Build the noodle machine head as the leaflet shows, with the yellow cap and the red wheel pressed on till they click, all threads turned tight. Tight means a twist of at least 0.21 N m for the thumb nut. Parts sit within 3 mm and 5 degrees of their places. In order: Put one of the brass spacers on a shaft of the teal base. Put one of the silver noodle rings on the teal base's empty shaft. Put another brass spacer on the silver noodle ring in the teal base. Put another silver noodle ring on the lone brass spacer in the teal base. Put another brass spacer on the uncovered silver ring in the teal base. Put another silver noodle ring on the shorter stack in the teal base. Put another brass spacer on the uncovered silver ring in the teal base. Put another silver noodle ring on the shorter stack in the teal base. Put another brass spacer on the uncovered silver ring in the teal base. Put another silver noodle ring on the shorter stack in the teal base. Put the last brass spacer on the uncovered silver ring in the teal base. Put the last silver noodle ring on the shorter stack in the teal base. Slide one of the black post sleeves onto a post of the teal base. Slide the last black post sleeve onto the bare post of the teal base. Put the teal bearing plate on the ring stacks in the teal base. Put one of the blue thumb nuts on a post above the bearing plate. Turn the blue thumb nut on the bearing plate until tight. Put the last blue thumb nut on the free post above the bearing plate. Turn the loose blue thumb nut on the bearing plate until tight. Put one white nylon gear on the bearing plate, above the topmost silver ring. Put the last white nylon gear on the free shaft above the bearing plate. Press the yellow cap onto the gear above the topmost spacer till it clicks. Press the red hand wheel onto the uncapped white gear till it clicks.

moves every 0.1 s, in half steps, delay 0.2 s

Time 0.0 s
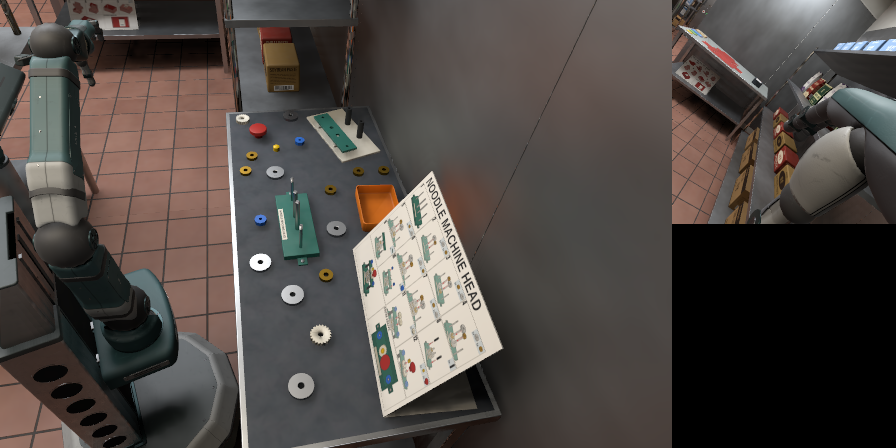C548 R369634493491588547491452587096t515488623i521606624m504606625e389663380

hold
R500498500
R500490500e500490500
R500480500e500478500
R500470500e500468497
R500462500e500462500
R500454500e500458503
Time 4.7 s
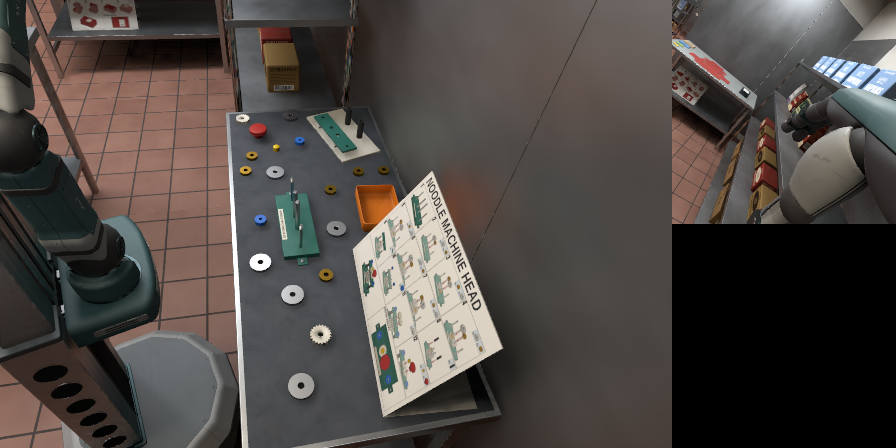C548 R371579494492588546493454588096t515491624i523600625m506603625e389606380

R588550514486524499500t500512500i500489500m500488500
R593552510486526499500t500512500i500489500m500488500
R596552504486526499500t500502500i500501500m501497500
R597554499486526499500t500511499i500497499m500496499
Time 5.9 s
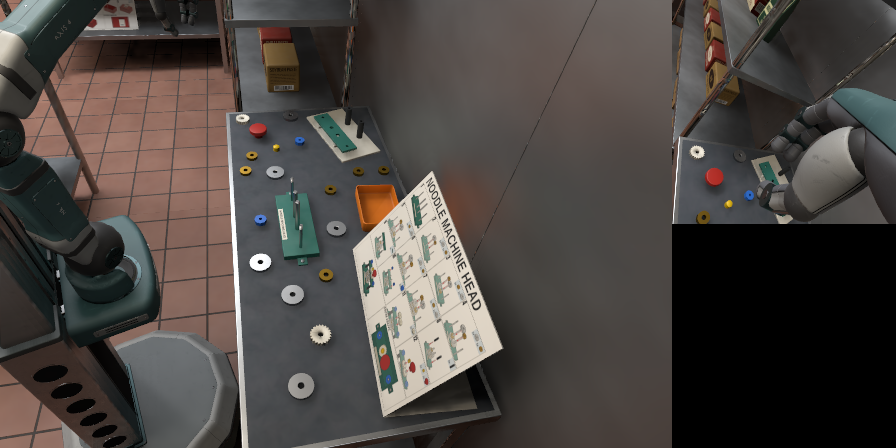C548 R426612491506598518543481588036t515524623i524575625m506575625e380606382

R582552448488524505500t500498500m500501500
R578552441488524505500
R571550439490524506500
R562546441490522506500
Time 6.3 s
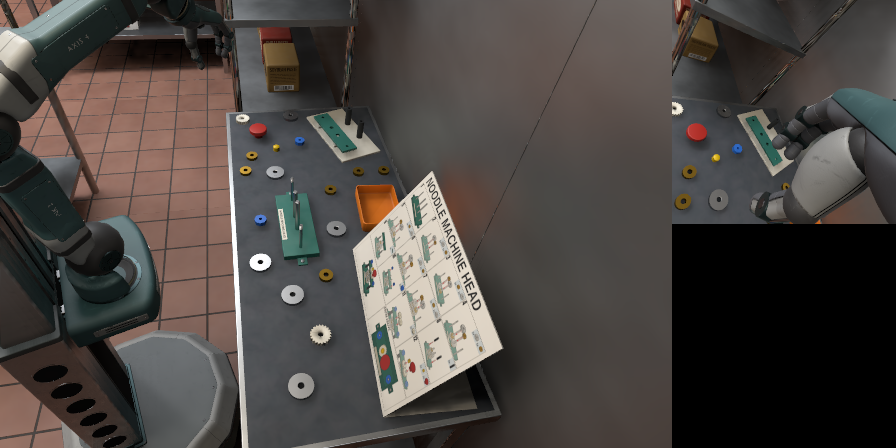C548 R442624480504600508560491580046t515516624i524577625m506578625e378606383

R546534452491516505500
R532522467494510502500
R518510481
R508502491498502501500
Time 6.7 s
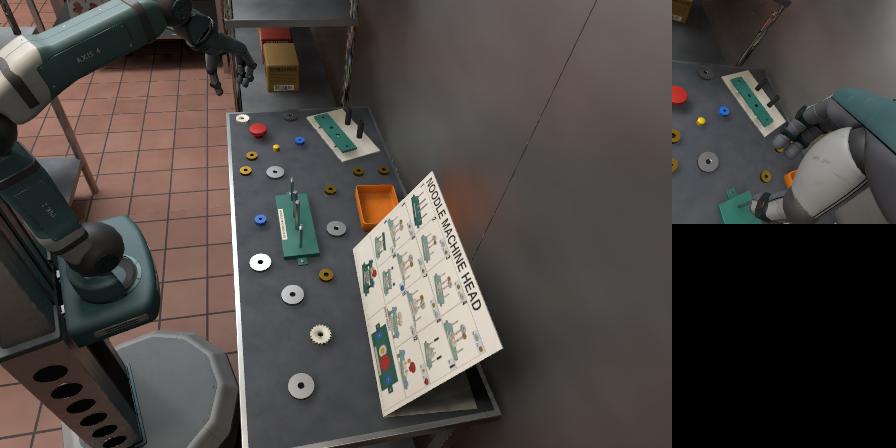C548 R453633470500600501570499571047t515516624i524577625m506578625e376606385

hold
R503500497500500500500
R505500496
R514500485500506500500
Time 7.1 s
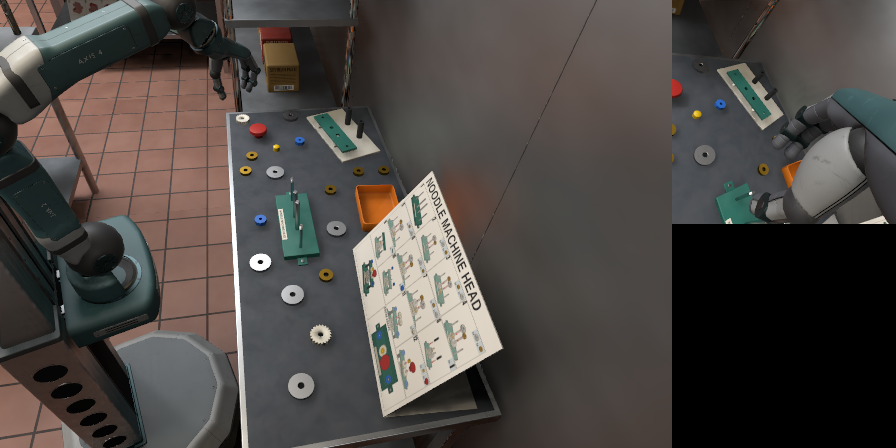C548 R454633468500600500572500570047t515516624i524577625m506578625e375605386

R529500470500512500500
R546500447500520500500
R561500426500526500500
R564500415500530500500
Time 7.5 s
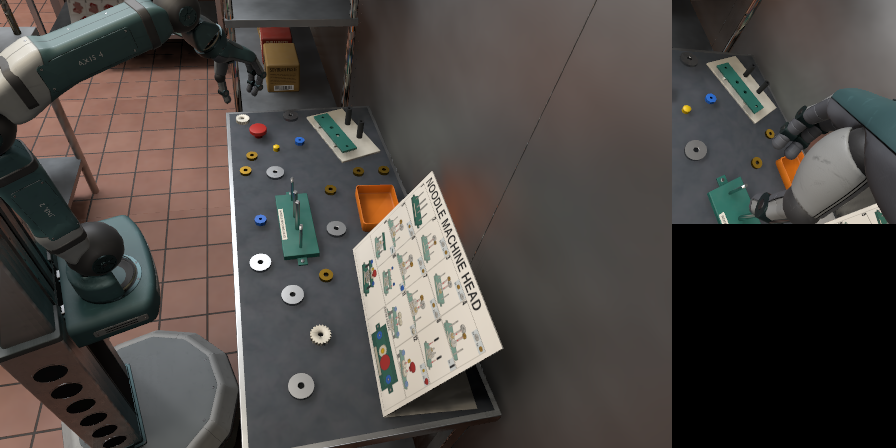C548 R459633464500600500576500565047t515516624i524577625m506578625e375605386

R562500410500530500500
R557500403499530498500
R551500400499530498500
R544500401499530498500
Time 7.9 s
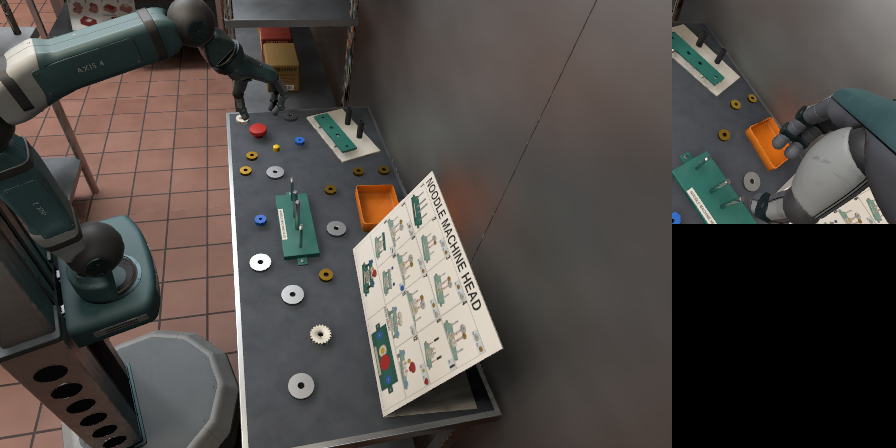C548 R472634447499600501589500546047t515516624i524577625m506578625e373605389

R538500406499526498500
R527500427497520500500
R517500449497514500500
R509500471
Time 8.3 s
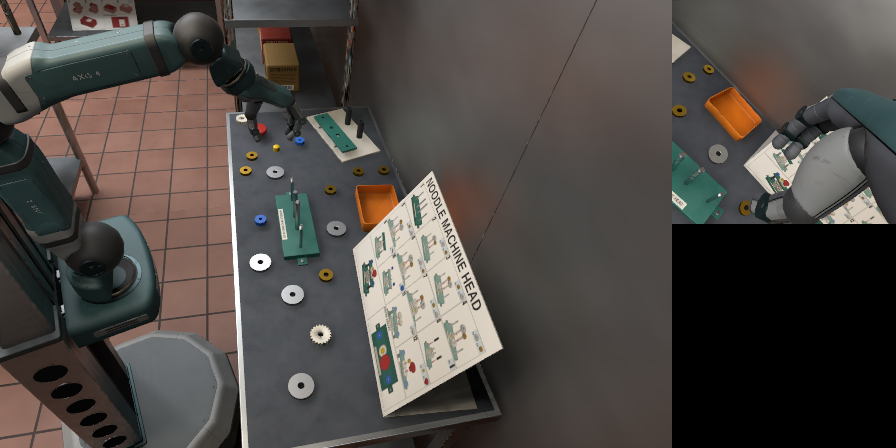C548 R480634428500600501596500527047t515516624i524577625m506578625e371606392

R502500487499502498500
hold
hold
hold
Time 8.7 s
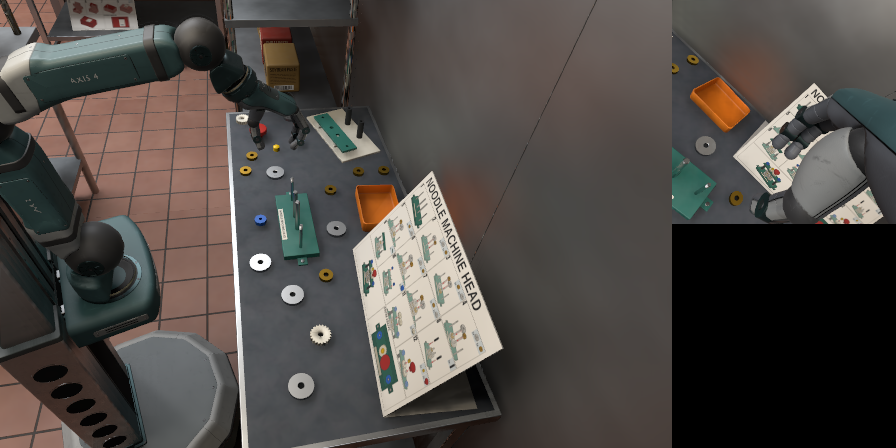C548 R482634423500600500597500523047t515516624i524577625m506578625e371605393

hold
R504498480500506500500
R509498458500512500500
R515500432500520500500
R515502410500526500500
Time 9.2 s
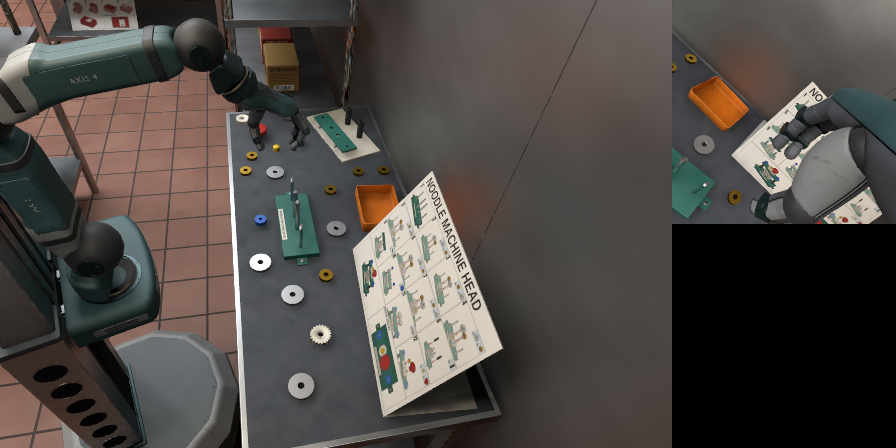C548 R482633422500600500598500521047t515516624i524577625m506578625e371606393

R512500397500528500500
R506500394498530501500
R499500392498530501500
R495500390499530498500
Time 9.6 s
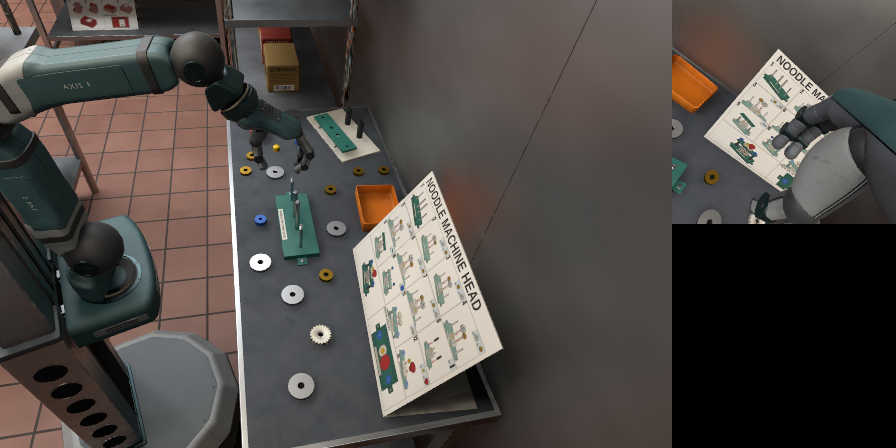C548 R485634405500600501600500503047t515516624i524577625m506578625e371606396

R488500394499528498500
R486500404497526500500
R487500427498518501500
R488500449498512501500
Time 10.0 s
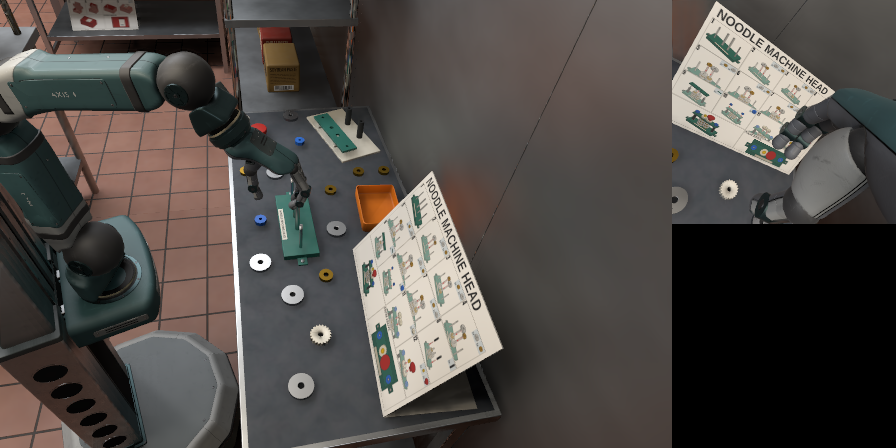C548 R484634383500600501598500481047t515516624i524577625m506578625e371606400

R492500472
R497500487
hold
hold
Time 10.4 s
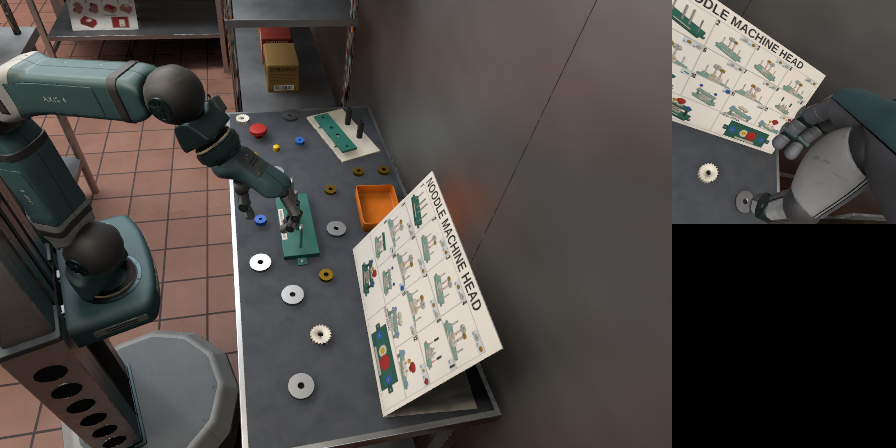C548 R482634373500600500596500472047t515516624i524577625m506578625e372605401

hold
hold
R509522511500496500500t500497500i500503500m500502500
R519548526500492500500
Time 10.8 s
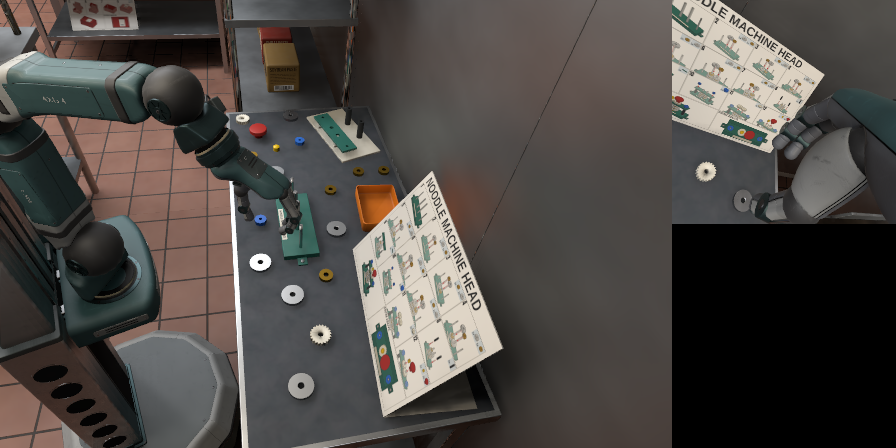C548 R482634372500600500596500472047t515516624i524577625m506578625e372605401

R530570538500488500500m500502500
R535582544502486499500
R537588550502486499500
R539590551502486499500
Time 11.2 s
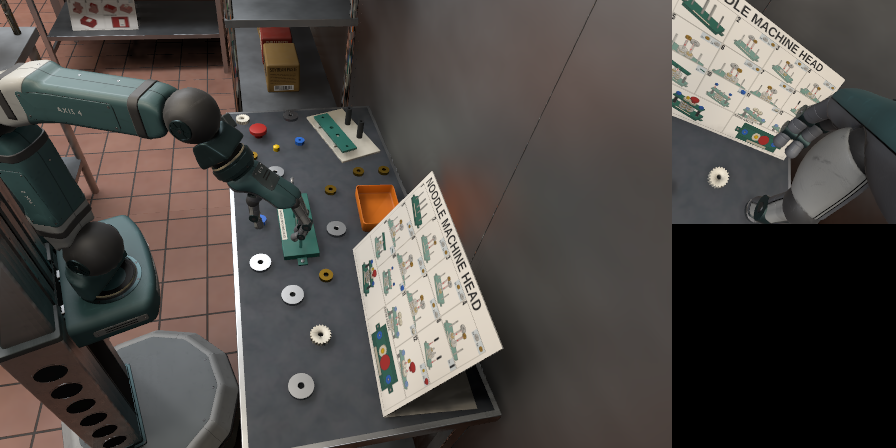C548 R487645378499600500598500478052t515513624i524580625m506580625e372605400

R539590551500486500500
R537590552500486500500
R537590552500486497500
R537590552500488497500
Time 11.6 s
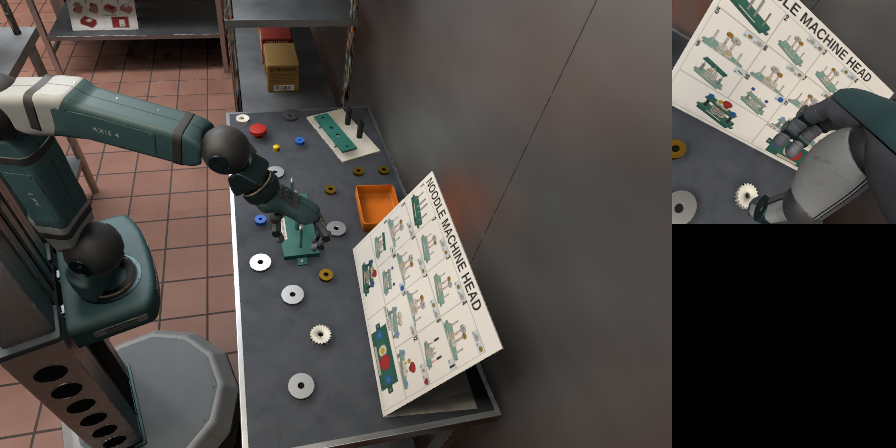C548 R495665388499600500599501489052t515513624i524580625m506580625e378604398

R537590552502488499500
R539590551500488500500
R539590551500488500500
R536588548502490499500
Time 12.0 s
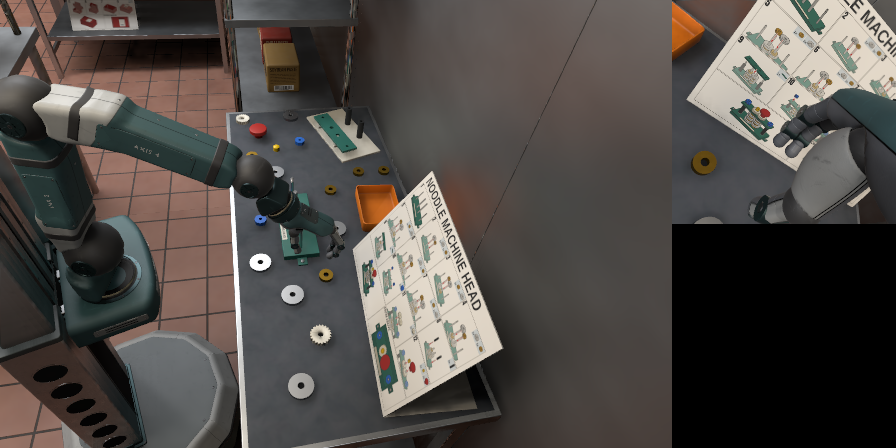C548 R503685398500600500600500499052t515513624i524580625m506580625e389604397

R526576536502492499500
R514560522
R506534513
hold
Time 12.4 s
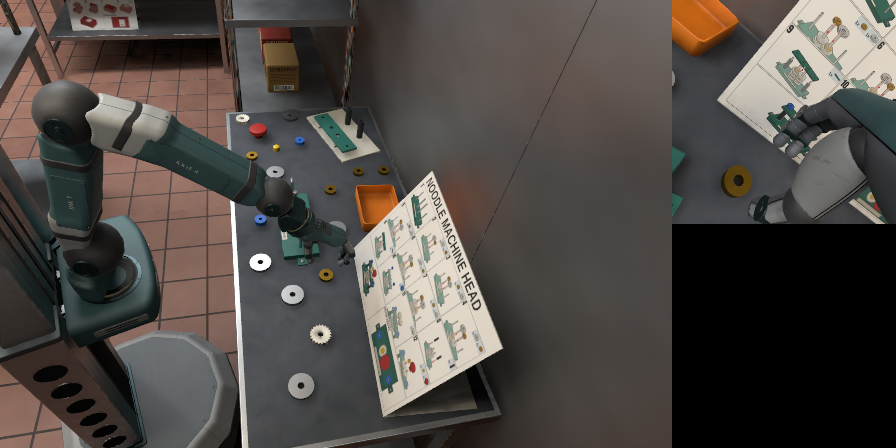C548 R510703407499600500600501505052t515513624i524580625m506580625e404606397

hold
hold
R500518500
R500538500
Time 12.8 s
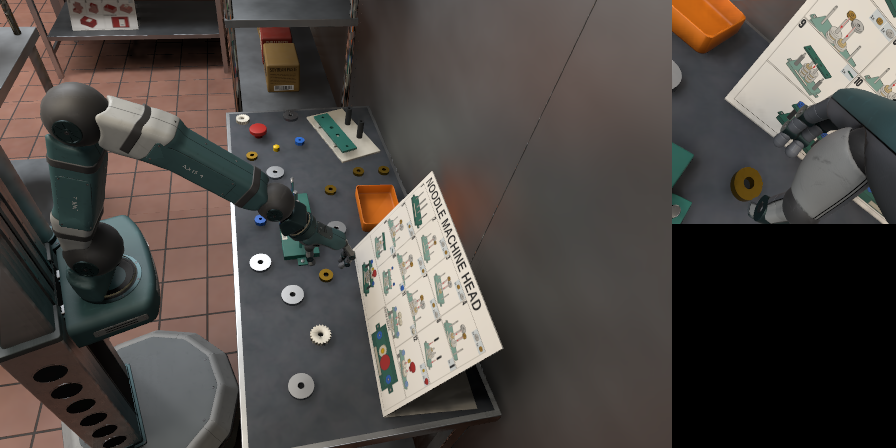C548 R510705408500600500600500506052t515513624i524580625m506580625e407606398

R500546500
R500540500
R500524500
hold
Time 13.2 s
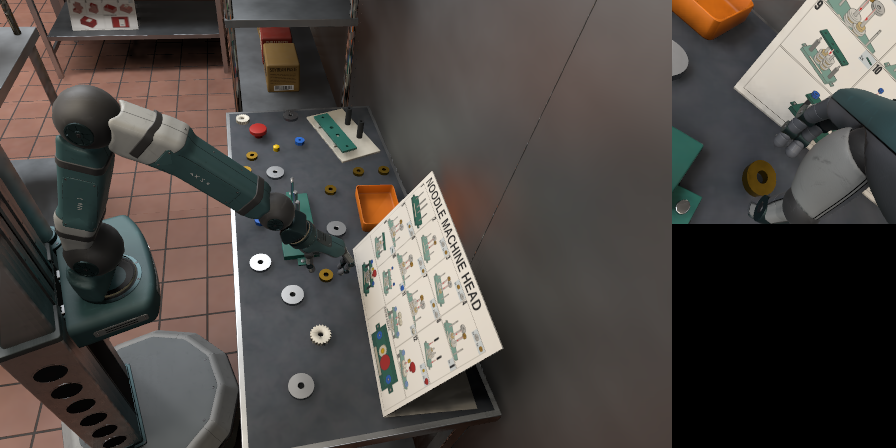C548 R510713408500600500600500506052t515513624i524580625m506580625e410607398

hold
hold
R500502500
R500506500
R500508500
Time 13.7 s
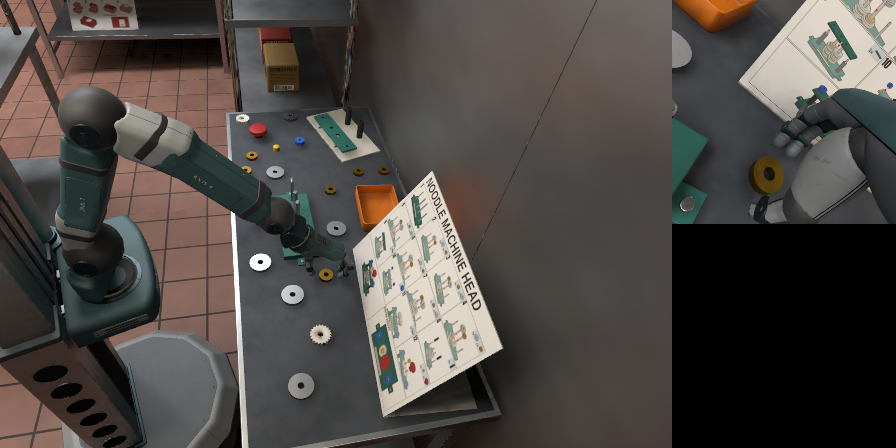C548 R510715408500600500600500506052t515513624i524580625m506580625e412608398

R500508500
R500508500
R500510500
R500510500
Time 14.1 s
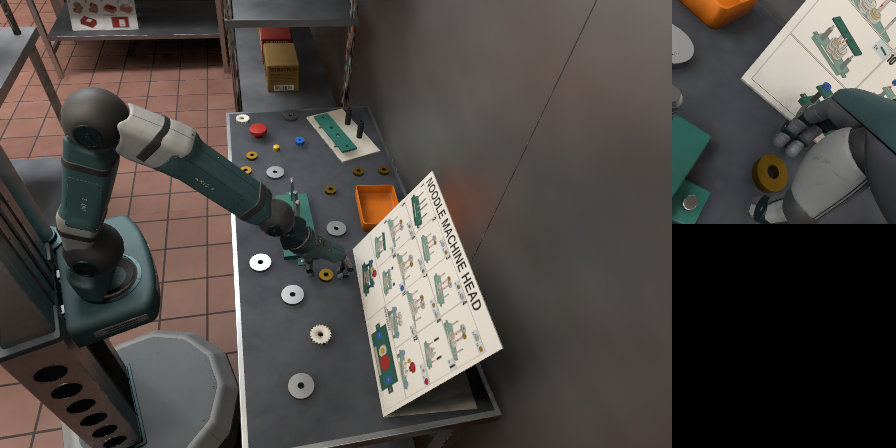C548 R510717408500600500600500506052t515513624i524580625m506580625e413608398

R500500500
hold
hold
hold
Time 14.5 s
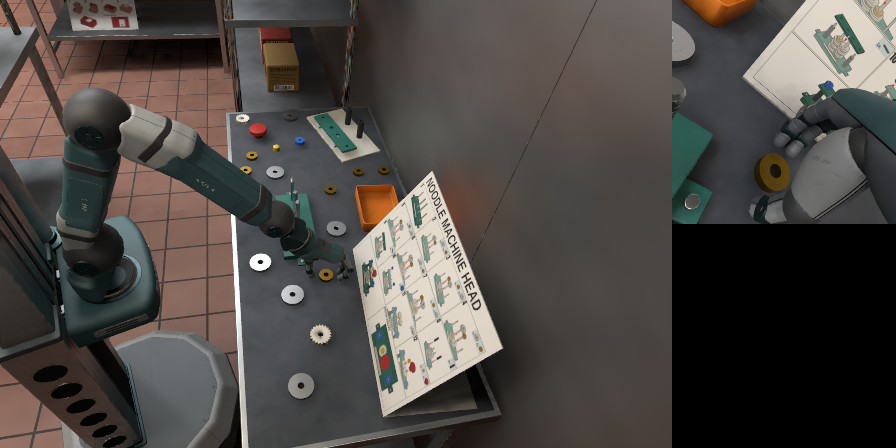C548 R510718408500600500600500506052t515513624i524580625m506580625e414608398

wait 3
R500498500t500507500i500494500m500494500
Rt500513500i500488500m500488500
Rt500512500i500488500m500488500
Rt500511500i500489500m500489500
Rt500503500i500495500m500495500
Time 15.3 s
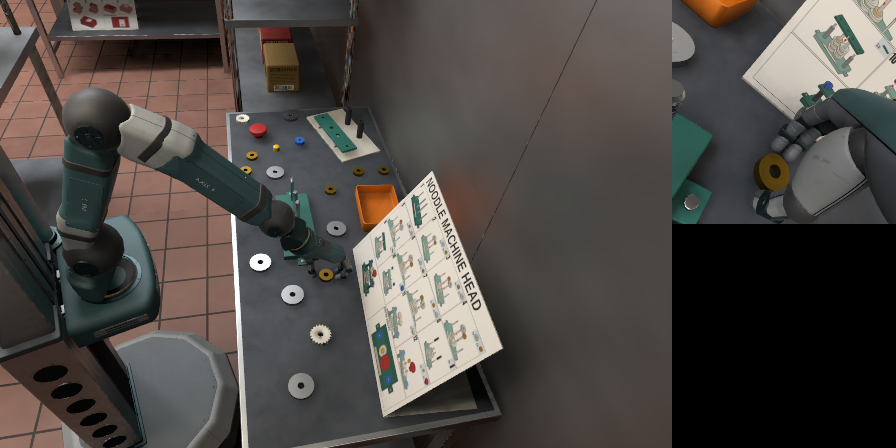C548 R510717408500600500600500506035t515522624i524572626m506572625e414608398

Ri500499499m500499499
Rt501508497i499497498m500498498
Rt502515496i499494498m500495498
Rt501515496m500494498
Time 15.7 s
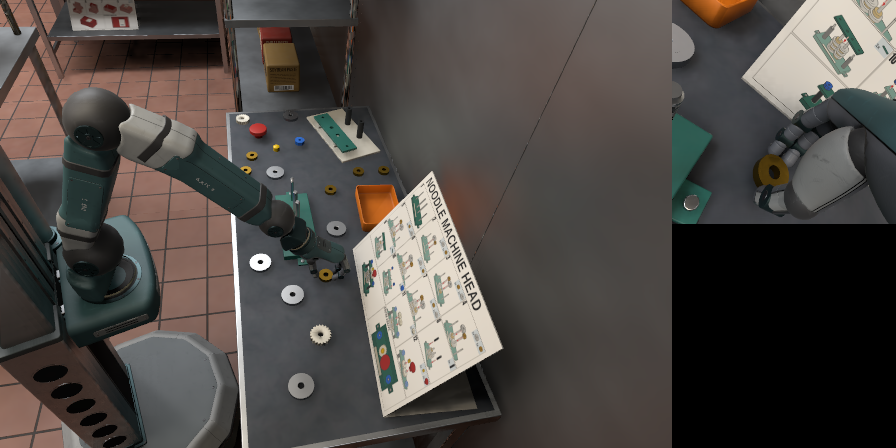C548 R510717408500600500600500506029t515524625i524568625m506568625e414608398

Ri499492499m500493498
Rm500492498
Rt501514497i499491498
hold
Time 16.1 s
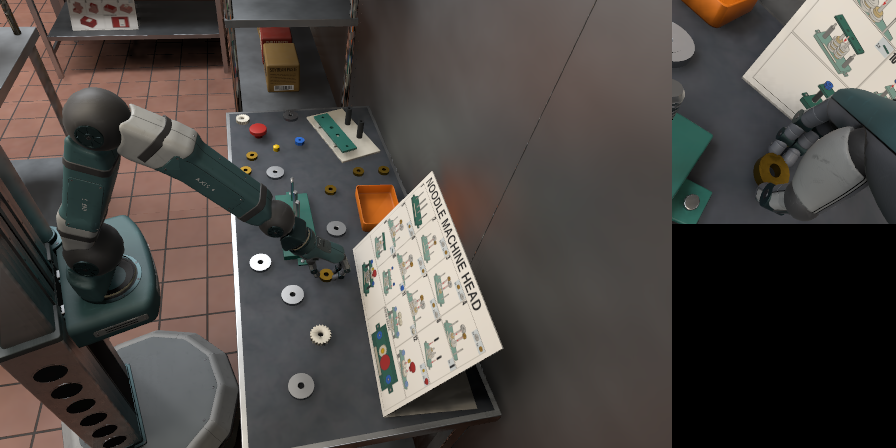C548 R510717408500600500600500506027t515526624i524568626m507568625e414608398

R500496500t501510498i499494498m499495498
R500476500
R498452501i499495499
R494430511500496500500m500496499
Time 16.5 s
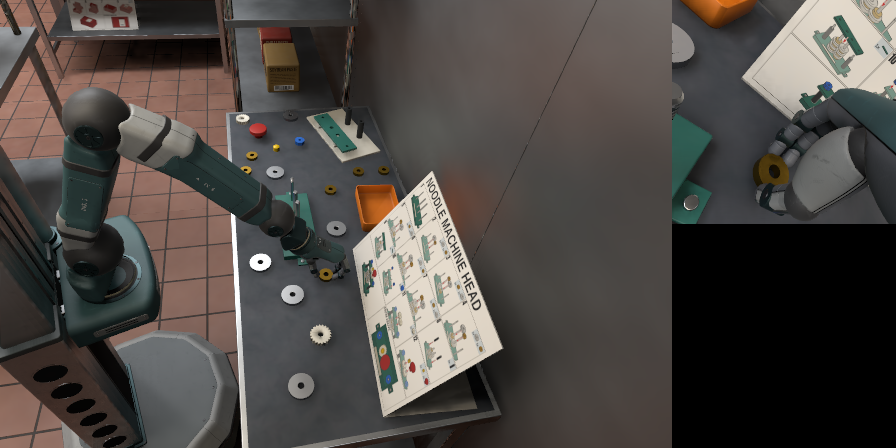C548 R510717408500600500600500506027t515525624i524567625m506567625e414608398

R487416522500494500500t501512497m500495498
R479416537500490500500t501514497i499493498
R472424550500488500500t501515496i499492498m500493498
R469432561500486500500
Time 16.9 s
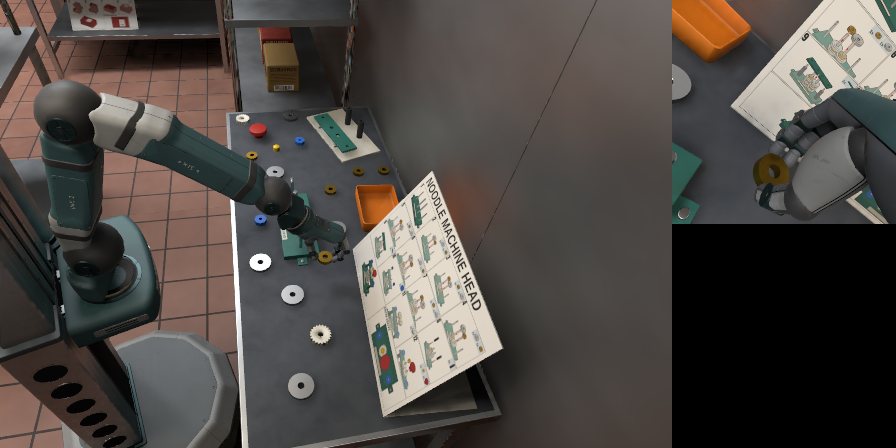C548 R508701411500600500600500509027t515525624i524568626m506567625e404606398

R464438568501482502500
R460452576501480502500
R457466582501480502500
R457484582501478502500
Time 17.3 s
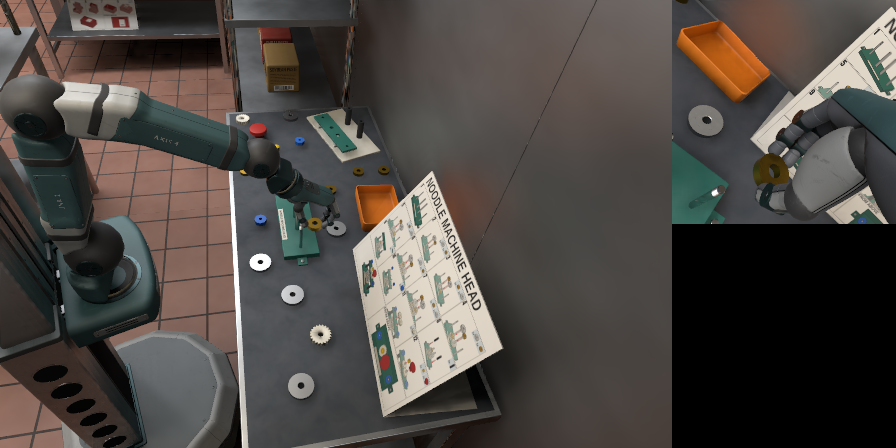C548 R501686424500600500598500521027t515525624i524567625m506567625e393604398

R460498576500480500500
R472512556501486502500
R483520533501492502500
R492516518
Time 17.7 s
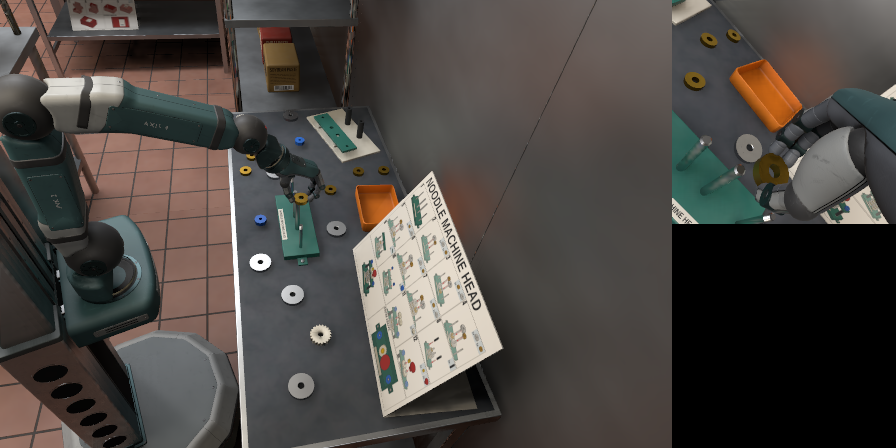C548 R492683439500600500594500535027t515525624i524567625m506567625e387604397

hold
hold
hold
hold
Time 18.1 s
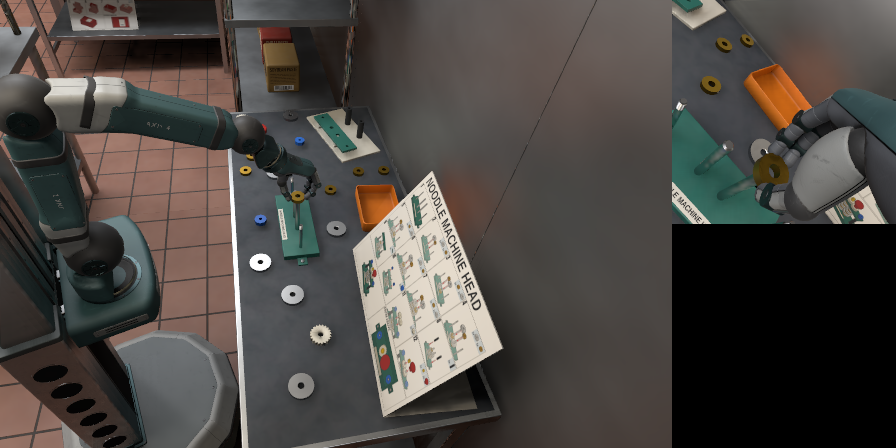C548 R491686442500600500593500537027t515525624i524567625m506567625e388604397

R500500500
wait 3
R500502500
R500506500
R500508500
R500508500
R500508500
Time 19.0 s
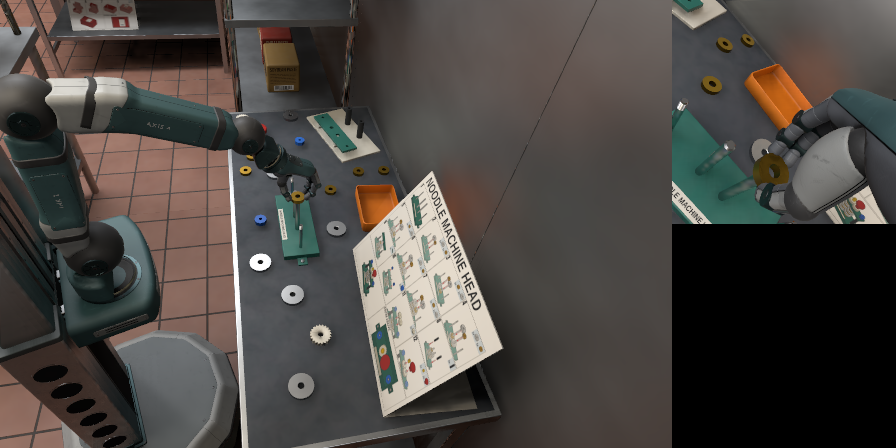C548 R491687442500600500593500537027t515525624i524567625m506567625e388604397

R500508500
R500508500
R500508500
R500508500
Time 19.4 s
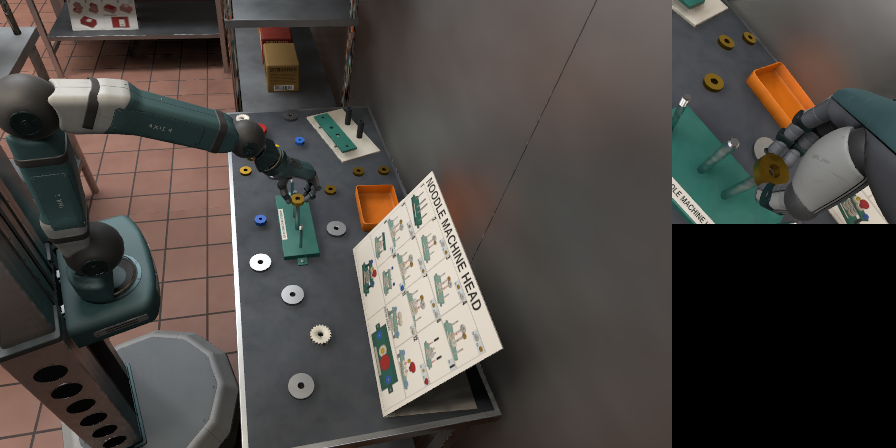C548 R491689442500600500593500537027t515525624i524567625m506567625e389604398

hold
hold
hold
R500524500
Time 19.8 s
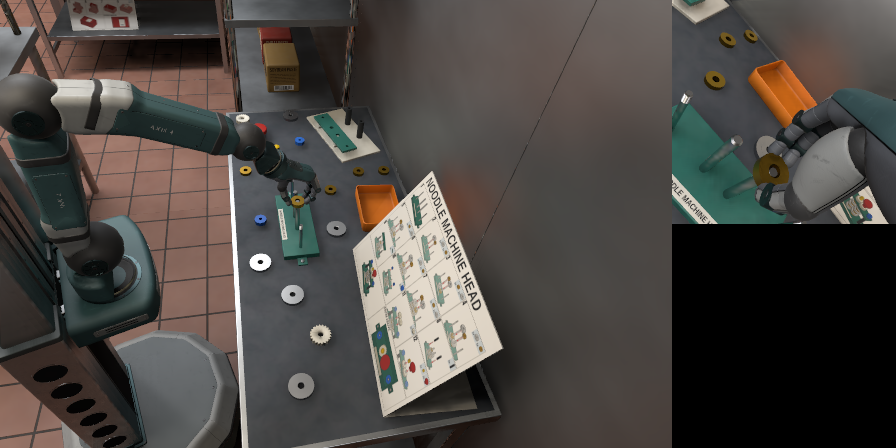C548 R491690443500600500593500537027t515525624i524567625m506567625e390604398

R500552500
R502572499
R499578498
R500568500
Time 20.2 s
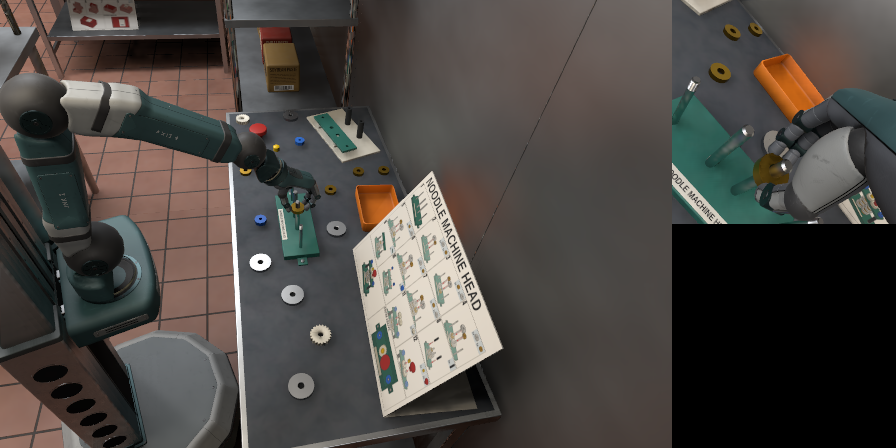C548 R491698442500600500593500537027t515525624i524567625m506567625e392604399

R500554500
R500530500
hold
R499500498
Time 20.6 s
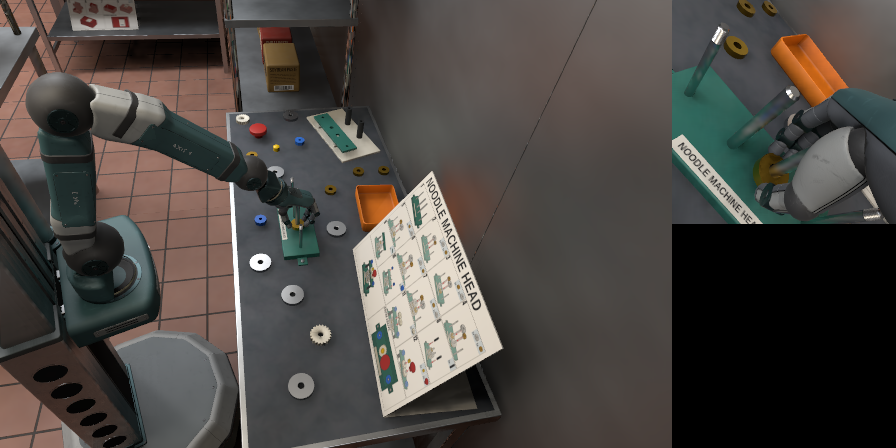C548 R491712442500600500593500537027t515525624i524567625m506567625e400605402

hold
Rt500511498i499494499m500495498
Rt500504499i500498499m500498499
Rt500499500i500501500m500501500
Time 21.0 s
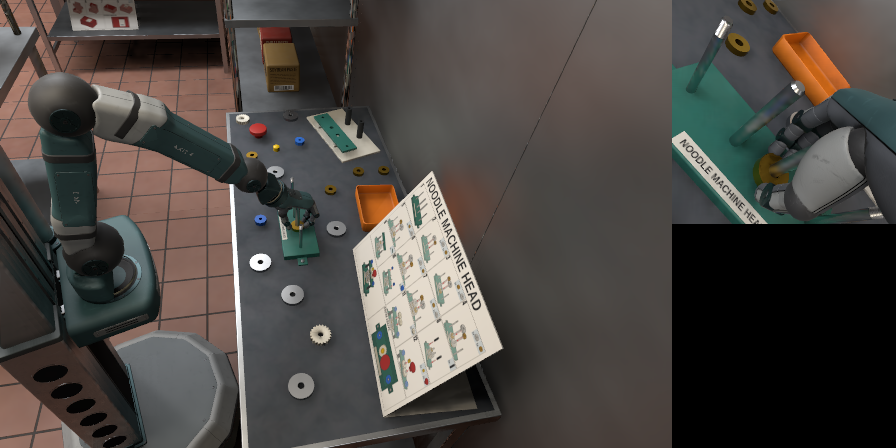C548 R491712442500600500593500537027t515525624i524567625m506567625e401605402

Rt500497500i500503500m500503500
Rt500495500i500505500m500505500
Rt500495500i500505500m500506500
Rt500498500m500504500
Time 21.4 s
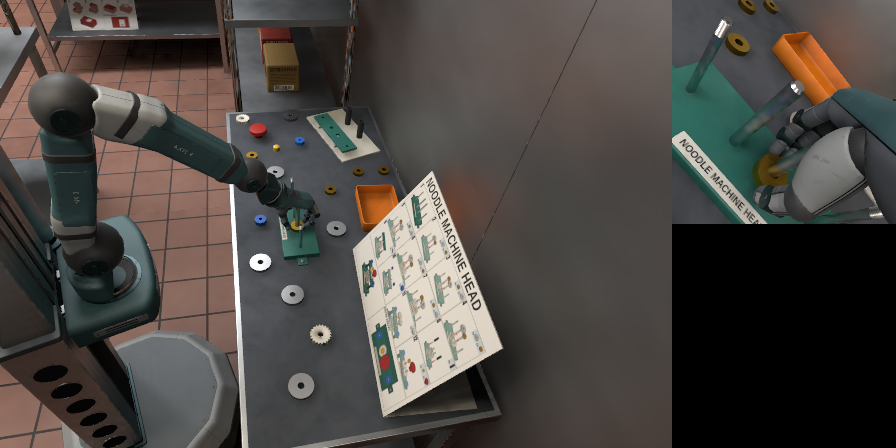C548 R491712442500600500593500537032t515523624i524570626m506569625e401605402

hold
R500496500
R500470500
R500440500
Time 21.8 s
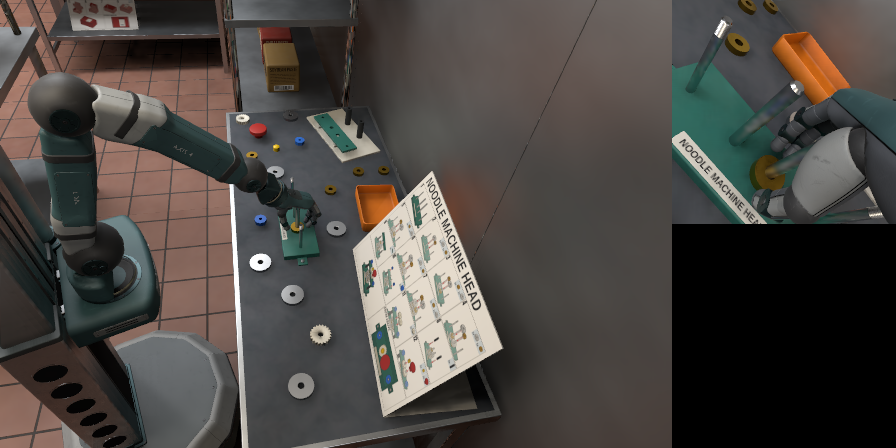C548 R491712442500600500593500537039t515520624i524574626m506574625e401605402

R498416501
R500400500t500494500i500505500m500505500
R502404496t500487500i500513500m500513500
R502420487500504500500
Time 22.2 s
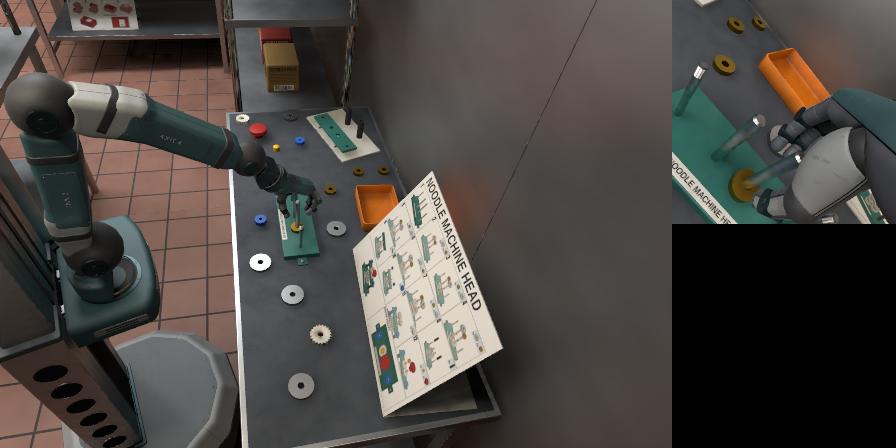C548 R491697442500600500593500537039t515520624i524574626m506574625e394604400

R504454465500510500500
R505484438500514500500
R506508415500520500500
R509518397500526500500
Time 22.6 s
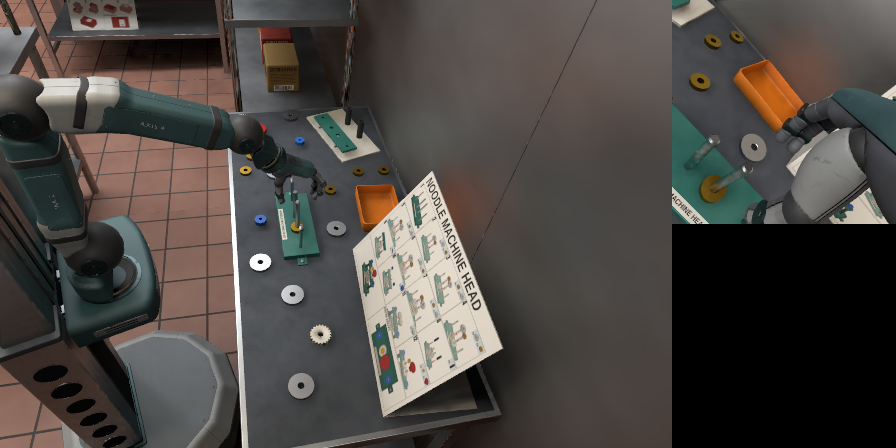C548 R491683437500600500595500532064t515508624i524587626m506587625e386604396

R508524387498528501500
R510524386498528501500
R510524383500530500500
R509524382499530498500
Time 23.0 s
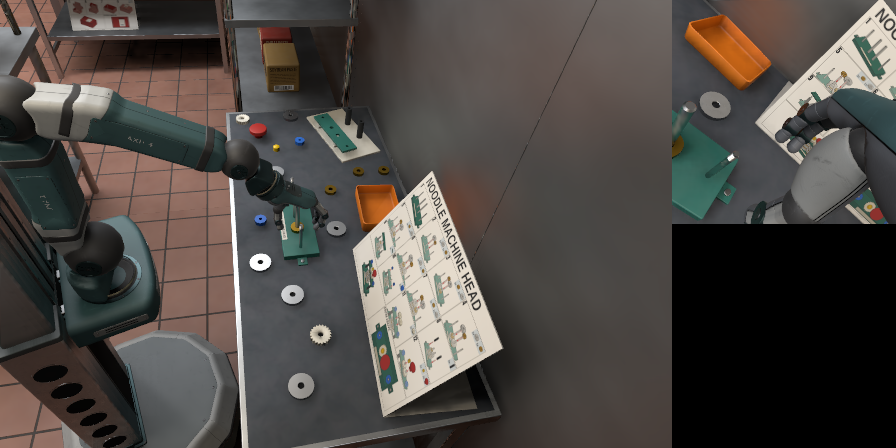C548 R493687416500600500599500514065t515507624i524587626m506587625e383604396

R509524382497528500500
R509524382497528500500
R509526382499528498500
R507526380499528498500
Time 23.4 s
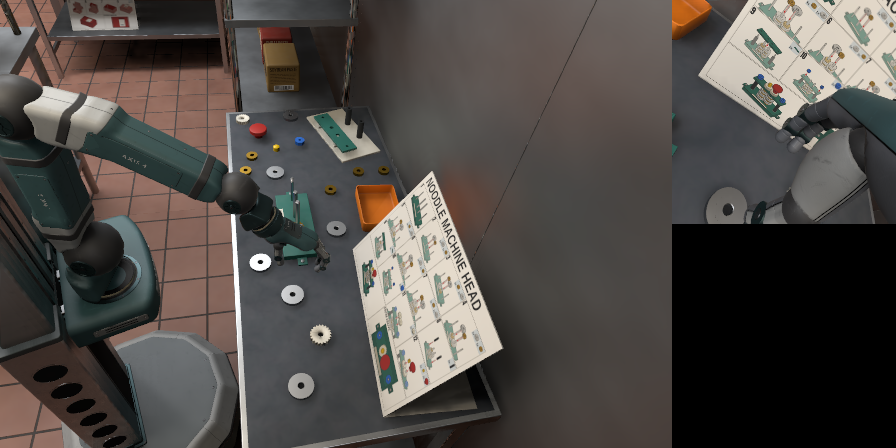C548 R495692392500600501600500492065t515507624i524587626m506587625e385604397

R507524380498528501500
R507524380498526501500
R506524381497526500500
R504524383499524498500
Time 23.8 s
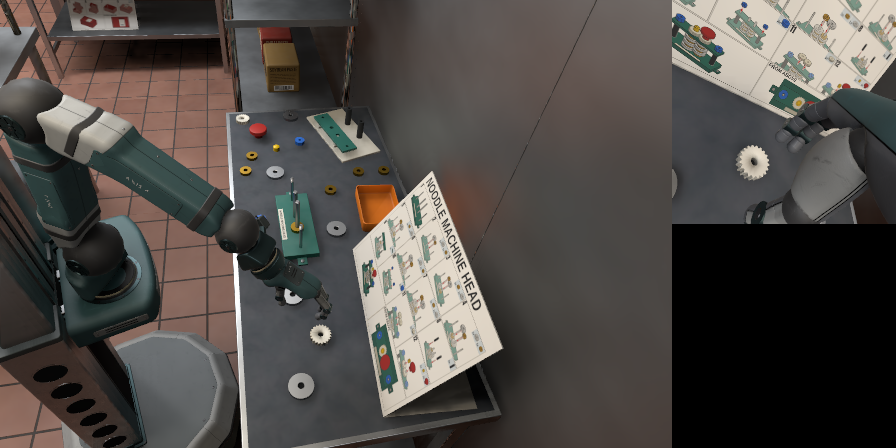C548 R497697368499600501596501471065t515507624i524587626m506587625e392604395

R504530394499520498500
R503536408497518500500
R502544435497512500500
R500548463
